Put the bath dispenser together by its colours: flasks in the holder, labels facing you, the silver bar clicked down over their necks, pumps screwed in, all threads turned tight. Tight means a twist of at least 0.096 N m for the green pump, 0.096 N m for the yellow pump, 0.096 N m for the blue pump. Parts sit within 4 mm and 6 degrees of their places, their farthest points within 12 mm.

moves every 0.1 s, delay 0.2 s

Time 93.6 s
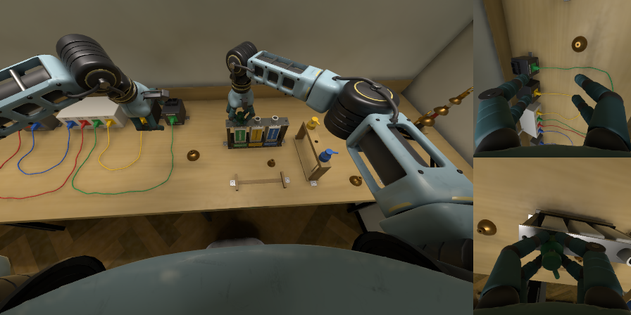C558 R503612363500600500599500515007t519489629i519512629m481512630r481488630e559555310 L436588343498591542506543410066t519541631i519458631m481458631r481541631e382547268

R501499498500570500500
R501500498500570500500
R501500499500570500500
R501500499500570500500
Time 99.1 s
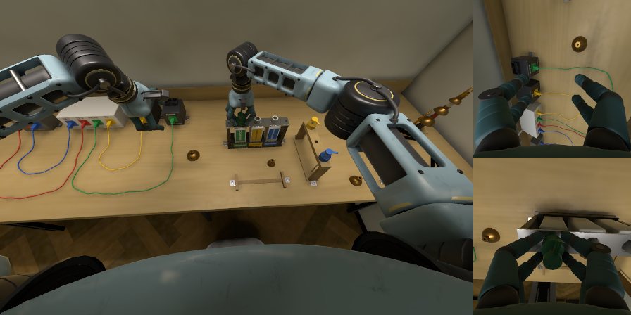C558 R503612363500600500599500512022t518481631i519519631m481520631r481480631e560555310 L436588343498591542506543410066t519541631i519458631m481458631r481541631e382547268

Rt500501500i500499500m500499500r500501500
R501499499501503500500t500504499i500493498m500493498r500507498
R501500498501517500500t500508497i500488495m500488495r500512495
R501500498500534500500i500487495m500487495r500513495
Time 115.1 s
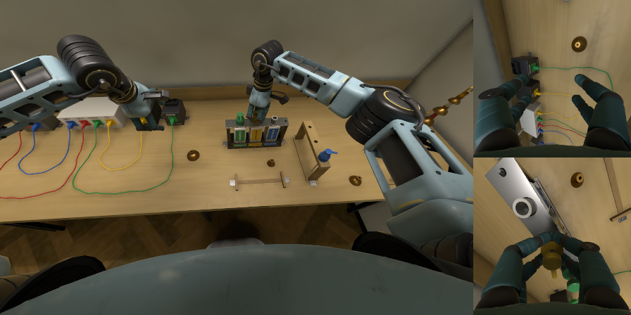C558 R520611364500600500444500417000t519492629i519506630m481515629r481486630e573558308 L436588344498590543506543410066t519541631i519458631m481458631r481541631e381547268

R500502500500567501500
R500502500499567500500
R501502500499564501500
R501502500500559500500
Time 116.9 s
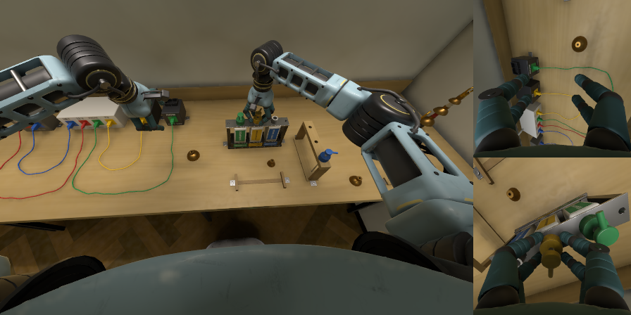C558 R520611364500600500406500534026t519479631i519521631m481521631r481479631e572560308 L436588343498591542506542410066t519541631i519458631m481458631r481541631e382547268

R501499498501435500500i500498500
R501499499501433500500i500498500
R501499499500432500500
R501499499500431500500
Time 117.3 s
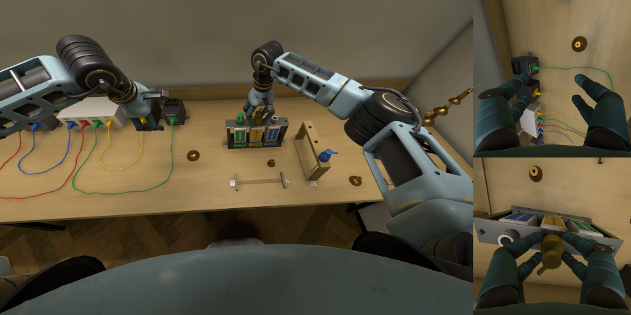C558 R520611364500600500405500468029t518478631i519523631m481522631r481478631e573559308 L436588343498590543506543410066t519541631i519458631m481458631r481541631e382547268

R500500499500431500500
R500500499501431500500
R500500499501432500500
R501499498501432500500
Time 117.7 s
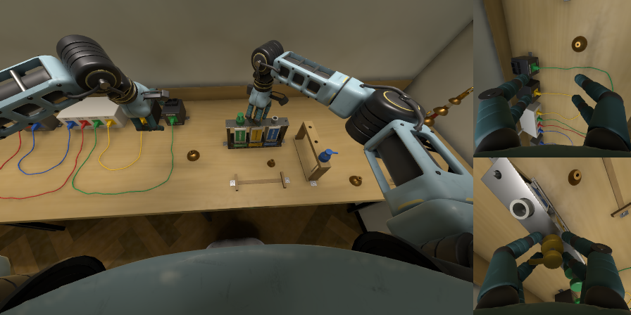C558 R520611364500600499456499410028t518478631i519522631m481522631r481478631e573558308 L436588343498591542506543410066t519541631i519458631m481458631r481541631e382547268

R501499498501432500500
R501499499501431500500
R501499499500431500500
R501499499500431500500
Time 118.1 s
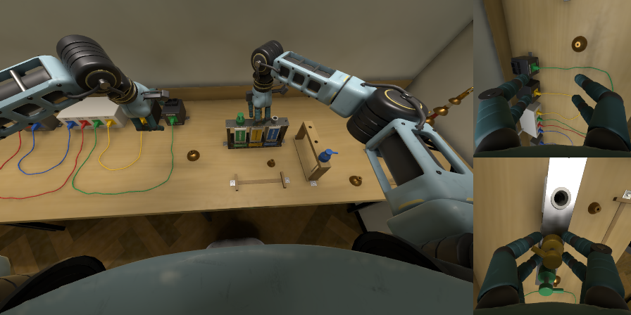C558 R520611364500600500532500405028t518478631i519522631m481522631r481478631e573558308 L436588343498591542506543410066t519541631i519458631m481458631r481541631e382547268

R501500499500432500500
R501500499501432500500
R501500498501431500500
R501499498501431500500
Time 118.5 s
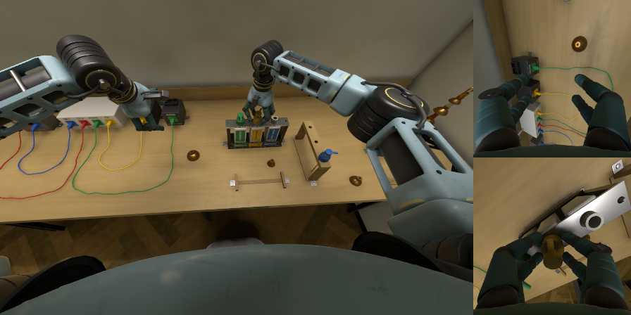C558 R520611364500600499585500447028t518478631i519522631m481522631r481478631e573557308 L436588343498591542506543410066t519541631i519458631m481458631r481541631e382547268

R501499499500431500500
R500499499500432500500
R500499499500432500500
R501499499500433500500
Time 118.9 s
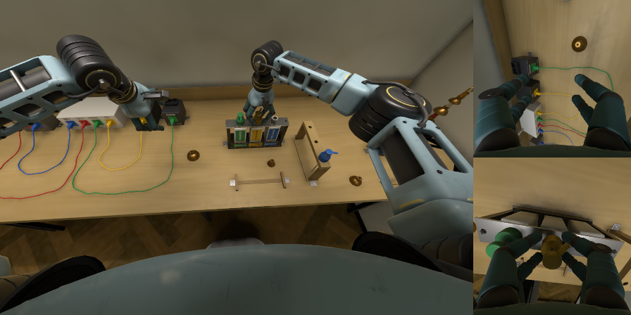C558 R520611364500600500597500523028t518478631i519522631m481522631r481478631e573556308 L436588343498591542506543410066t519541631i519458631m481458631r481541631e381547268

R501499499500437500500
R501500499500445500500
R501500499500463501500
hold
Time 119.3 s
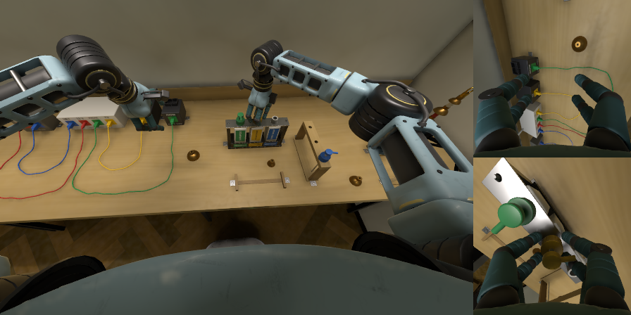C558 R520611364500600500547500589028t518478631i519522631m481522631r481478631e573555308 L436588343498591542506543410066t519541631i519458631m481458631r481541631e382547268

hold
hold
hold
R500499498500498500500t500505500i500495500m500495500r500505500
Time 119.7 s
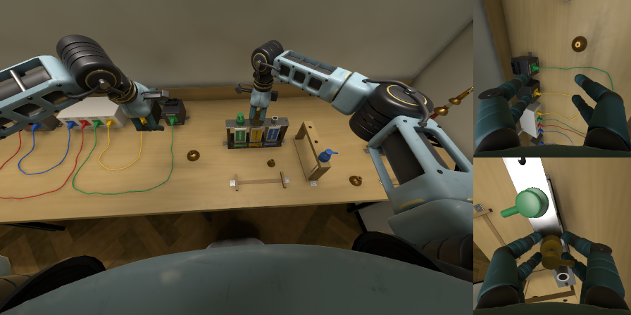C558 R520611364500600500524501597028t518478631i519522631m481522631r481478631e573555308 L436588343498591542506543410066t519541631i519458631m481458631r481541631e382547268

R500499498501496500500m500491500r500509500
R500499498501495500500t500505500i500495500m500494501r500506501
Rt500505500i500495500m500496500r500504500
Rt500505500i500495500m500501500r500499500
R501500499500503500500t500501500i500497499m500496499r500504499
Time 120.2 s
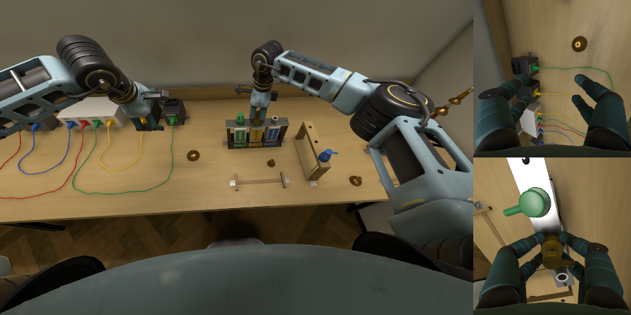C558 R520611364500600500520500598018t518483631i519517631m481516631r481484631e574555308 L436588343498591542506543410066t519541631i519458631m481458631r481541631e382547268

R501500499500517500500t500504498i500492497m500490497r500510497
R501500499499534500500t500505497i500490495m500487495r500513495
R501500499499550500500t500506497i500489495m500487495r500513495
R500500499500561500500t500506497i500490495m500487494r500513494
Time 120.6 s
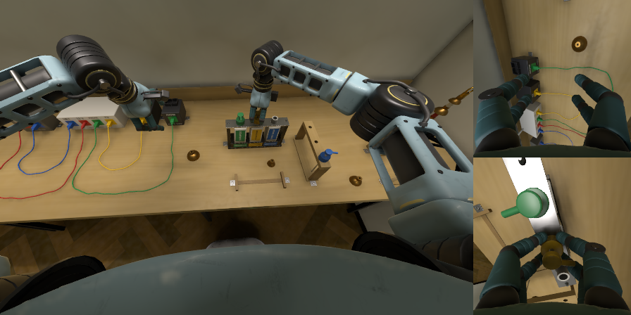C558 R520611364500600500529500596010t519486630i519513630m481514631r481486631e574555308 L436588343498591542506543410066t519541631i519458631m481458631r481541631e382547268

R500499499500567500500i500489495m500486494r500515494
R500499499500569500500t500507497i500487494m500484493r500517492
R501499499500570500500i500486494m500484493r500518492
R501500499500570500500
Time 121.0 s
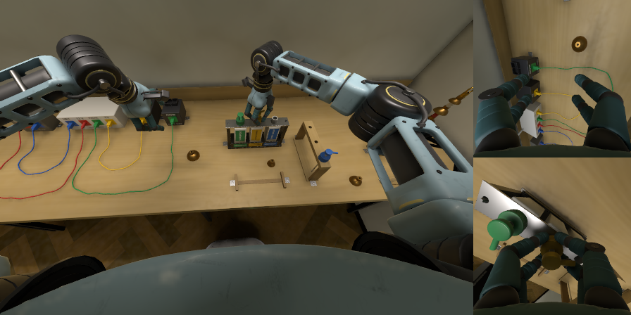C558 R520611364500600500583500556007t519488629i519511629m481513630r481486630e573556308 L436588343498591542506543410066t519541631i519458631m481458631r481541631e382547268

R501500499500570500500t500507497r500517492
R501500499500570500500
R501499498500570500500
R501500498500570500500
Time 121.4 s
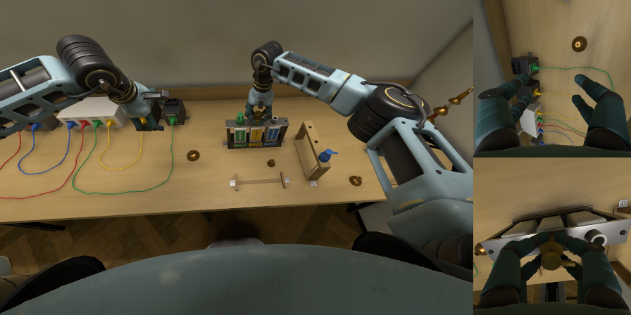C558 R520612364500600500598500479006t519489629i519510629m481512630r481487630e573557308 L436588343498591542506543410066t519541631i519458631m481458631r481541631e381547268

R500500498500570500500
R500500499500569500500
R500500499500569500500
R501500499500570500500
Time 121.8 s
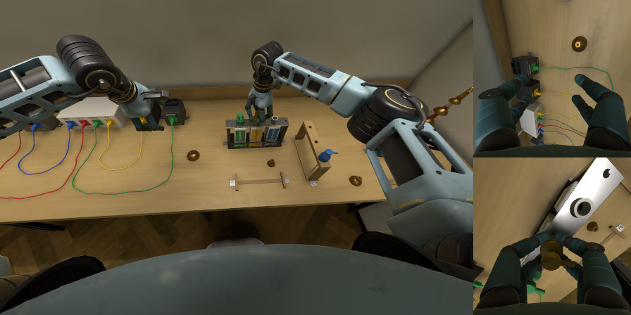C558 R520612364500600500553500415005t519489629i519510629m481512630r481486630e573557308 L436588343498591542506543410066t519541631i519458631m481458631r481541631e381547268

R501500499500570500500
R501500499499570500500
R501500499499570500500
R501500499500570500500
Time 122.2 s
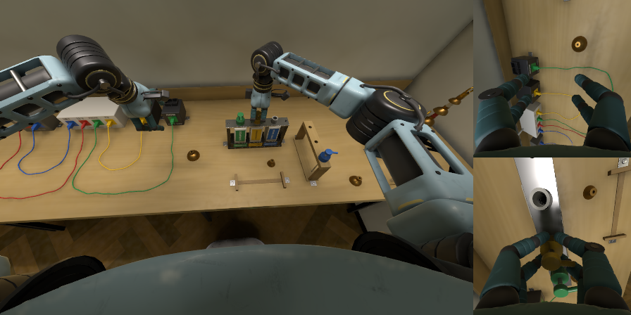C558 R520612364500600500476500403005t519489629i519510629m481512630r481486630e573558308 L436588343498591542506543410066t519541631i519458631m481458631r481541631e382547268

R500500499500570500500
R500500499500570500500
R500500499500570501500
R501500499500569500500
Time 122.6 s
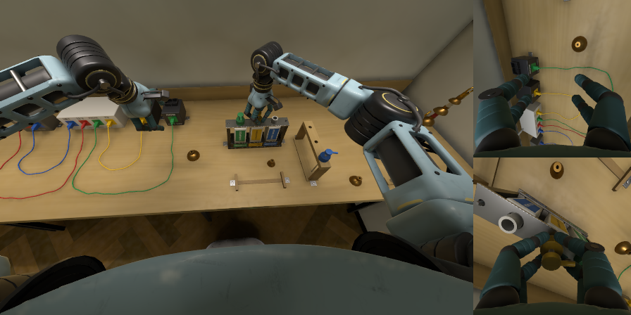C558 R520612364500600500414500449005t519489629i519510629m481512630r481487630e573559308 L436588343498591542506543410066t519541631i519458631m481458631r481541631e382547268

R501500499500564500500
R501500499500555500500
R501500498500537501500
hold
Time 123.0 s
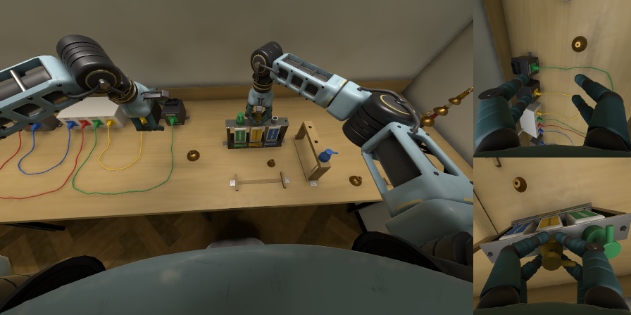C558 R520612364500600500401500516005t519489629i519510629m481512630r481487630e572560308 L436588343498591542506543410066t519541631i519458631m481458631r481541631e382547268

hold
R501500499500502500500t499503500i500492497m500490496r500511496
hold
Rt499503499
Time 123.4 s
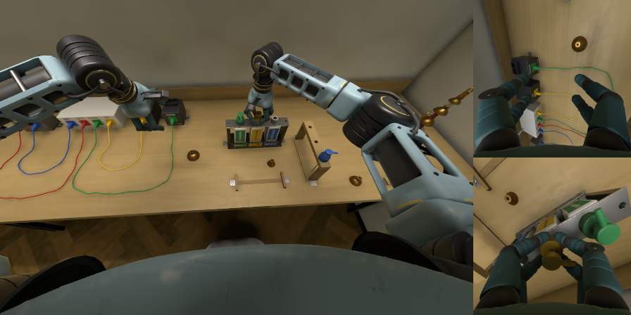C558 R520612364500600500411500546005t519489629i519511629m481512630r481487630e573561308 L436588343498591542506543410066t519541631i519458631m481458631r481541631e382547268

Rt499505498i500490496m500488495r500514494
Rt499503498i500492496m500490495r500512495
R500499499t500498500i500499499m500497498r500504498
R500499499500499500500t500492501i500508501m500506500r500496500
R500499499500497500500t500491502i500510502m500509501r500493501
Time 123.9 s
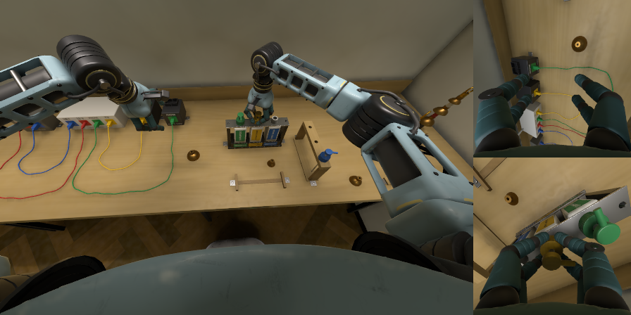C558 R520612364500600500412500547007t519488629i519511629m481512630r481486630e573561308 L436588343498591542506543410066t519541631i519458631m481458631r481541631e382547268

R501499499500487500500t499491502i500511502m500509501r500492501
R501499499500472500500t500495501i500507501
R501499498500455500500t500499500i500503500m500502500r500498500
R501499498500442500500i500500499
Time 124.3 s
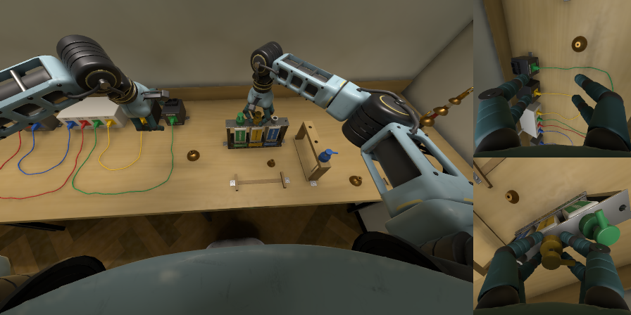C558 R520612364500600500410500543024t519480631i519519631m481519631r481481631e572561308 L436588343498591542506542410066t519541631i519458631m481458631r481541631e382547268

R501499499500434500500i500499500
R501499499501431500500
R501499499501429500500
R501499499500429500500
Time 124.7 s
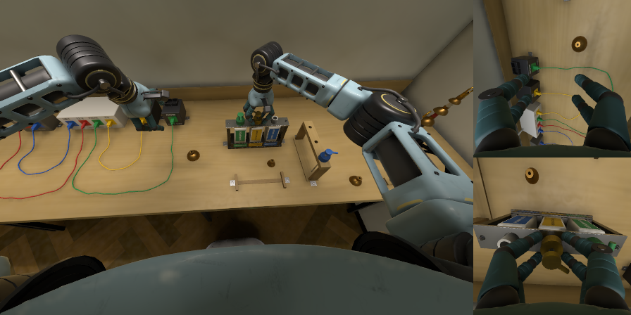C558 R520612364500600500403500476027t519478631i519522631m481522631r481478631e573560308 L436588343498591542506543410066t519541631i519458631m481458631r481541631e382547268

R501499499500429500500
R500500499500429500500
R500500499500429500500
R501500499501428500500
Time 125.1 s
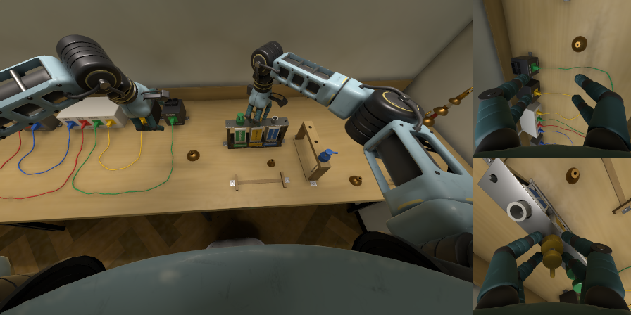C558 R520612364500600500451500413027t519478631i519522631m481522631r481478631e573559308 L436588343498591542506543410066t519541631i519458631m481458631r481541631e382547268

R501499498501428500500
R501499498501428500500
R501499498500429500500
R501499499500429500500
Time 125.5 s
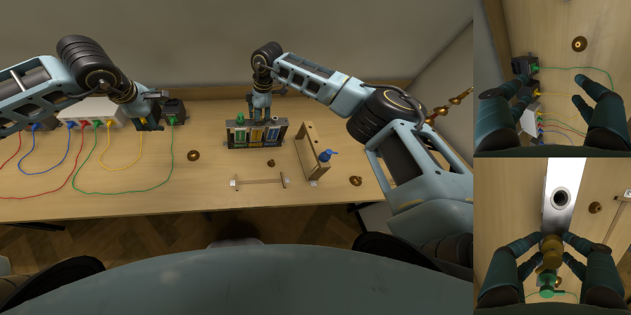C558 R520612364500600500521500402027t519478631i519522631m481522631r481478631e573558308 L436588343498591542506543410066t519541631i519458631m481458631r481541631e382547268

R501499499500429500500
R501499499500429500500
R501499499500429500500
R500499499501429500500
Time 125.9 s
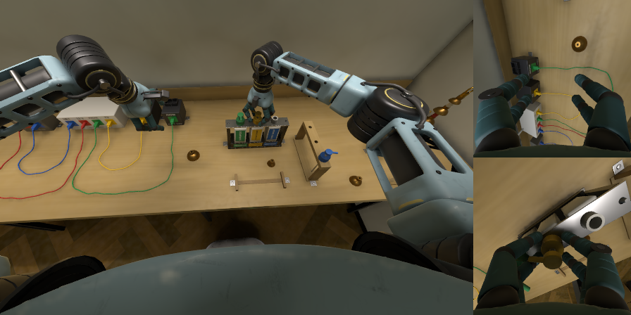C558 R520612364500600500590500457027t519478631i519522631m481522631r481478631e573557308 L436588343498591542506543410066t519541631i519458631m481458631r481541631e382547268

R500499499501428500500
R501500499501428500500
R501500499500432500500
R501500499500438500500
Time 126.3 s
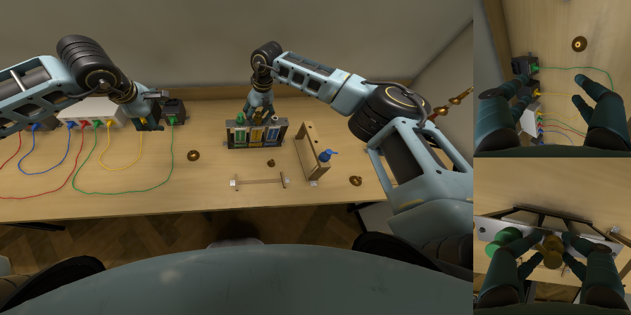C558 R520612364500600500596500527027t519478631i519522631m481522631r481478631e573556308 L436588343498591542506543410066t519541631i519458631m481458631r481541631e382547268

R501499499500452500500
R501499498500471500500
hold
hold
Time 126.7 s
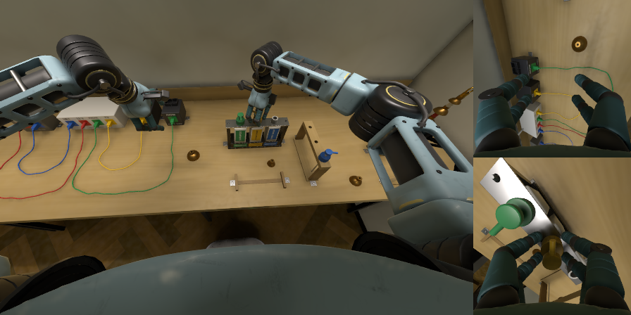C558 R520612364500600500550500587027t519478631i519522631m481522631r481478631e573556308 L436588343498591542506543410066t519541631i519458631m481458631r481541631e382547268

hold
hold
R500500499500498500500t500505500i500495500m500491500r500505500
R500500499500496500500
R501499499500496500500t500505500i500495500m500496500r500505500
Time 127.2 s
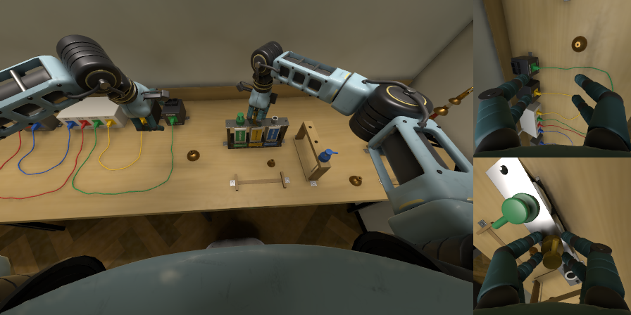C558 R520612364500600500544500590027t519478631i519521631m481521631r481478631e573556308 L436588343498591542506543410066t519541631i519458631m481458631r481541631e382547268

R501499499500497500500t500505500i500495500m500496500r500505500
Rt500501500i500499500m500499500r500501500
R501499499500503501500t500504499i500493498m500493498r500507498
R501500499500517501500t500508496i500487494m500486494r500513494
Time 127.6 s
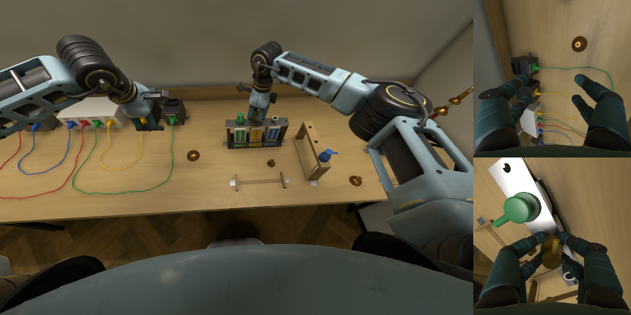C558 R520612364500600500541500591015t519485631i519516631m481515631r481484631e573556308 L436588343498591542506543410066t519541631i519458631m481458631r481541631e382547268

R501500499500533500500
R500500498500550500500t500507497
R500499498500560500500i500490496m500488495r500511496
R500499498500566500500t500508497i500488495m500486494r500513495
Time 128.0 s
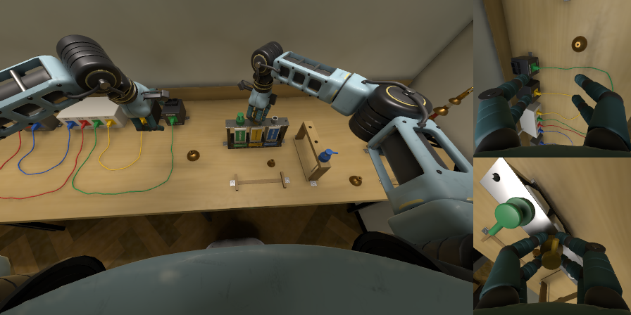C558 R520612364500600500560500580009t519487630i519512630m481512630r481487630e573556308 L436588343498591542506542410066t519541631i519458631m481458631r481541631e381547268

R501499499500568500500t499509496i500486494m500484493r500514494
R501499499500569500500r500515493
R501499499500569500500i500486494
R500500499500569500500
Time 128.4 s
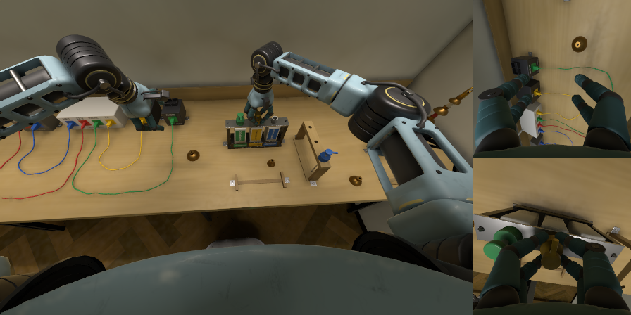C558 R520612364500600500596500528008t519487630i519512630m481511630r481487630e573556308 L436588343498591542506543410066t519541631i519458631m481458631r481541631e381547268

R500500499500569500500
R500500499500569500500
R501500498500569500500
R501500498500569500500
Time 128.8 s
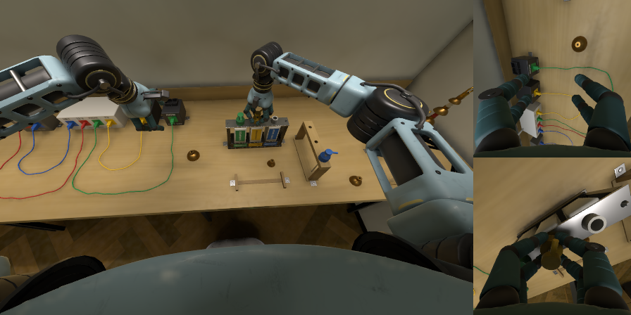C558 R520612364500600500582500443008t519487629i519512629m481511630r481488630e573557308 L436588343498591542506543410066t519541631i519458631m481458631r481541631e381547268

R501500499500569500500
R501500499500569500500
R500500499500569500500
R500500499500569500500
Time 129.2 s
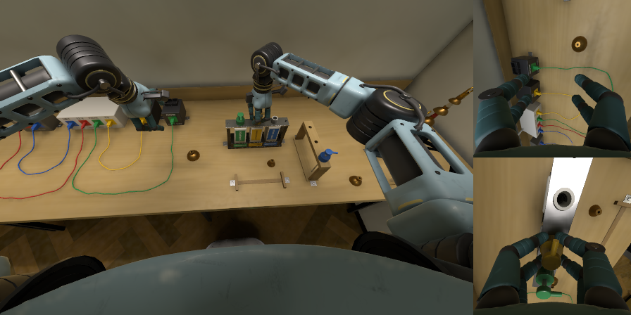C558 R520612364500600500517500401008t519487629i519512629m481511630r481488630e573558308 L436588343498591542506543410066t519541631i519458631m481458631r481541631e381547268

R500500499500569501500
R501500499500569501500
R501500499500569501500
R501500499500569500500
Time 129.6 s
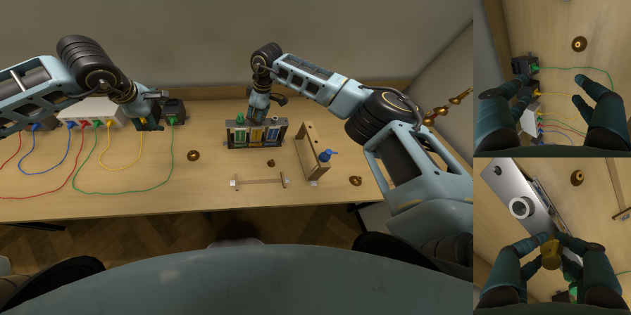C558 R520613364500600500442500419008t519487629i519512629m481511630r481488630e573559308 L436588343498591542506543410066t519541631i519458631m481458631r481541631e382547268

R501500499500568500500
R501500499500563500500
R501500499500555500500
R501500499500537500500t500510496i500486493m500484492r500514493
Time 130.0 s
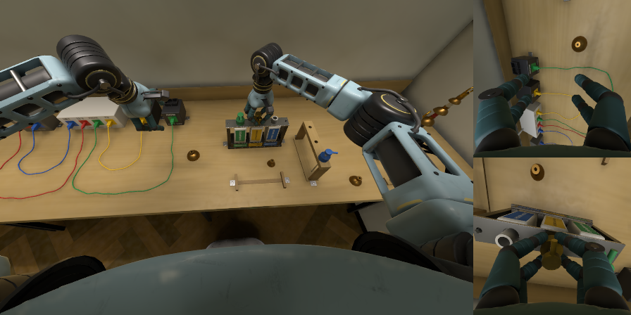C558 R520613364500600500401500483008t519487629i519511629m481511630r481488629e573560308 L436588343498591542506543410066t519541631i519458631m481458631r481541631e382547268

R501499499
R501499498500508501500m500487494r500511495
R500499498
hold
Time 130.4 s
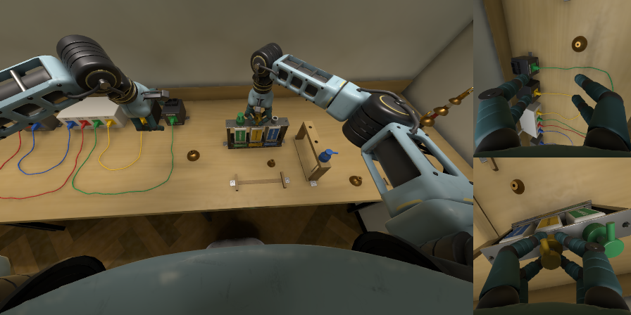C558 R520613364500600500403500522009t519486630i519511629m481508629r481492628e573561308 L436588343498591542506542410066t519541631i519458631m481458631r481541631e382547267

Ri500484493m500489495r500509496
Rt500506498i500492497m500495498r500505498
R500498498t500501500i500500499m500500499r500500499
R500498498500499500500t500498500i500502500m500502500r500498500
R501497498500494500500t500496500i500504500m500504500r500495500
R501497499500485500500t500490500i500511500m500514501r500485501
